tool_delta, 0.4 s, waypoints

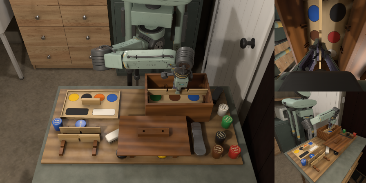R 178 968 934, 0 97 25, 0 25 -97, 5. Base. Camera 1097, -1 72 69, 100 1 0

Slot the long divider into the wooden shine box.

R500504515503500500496 B500500500
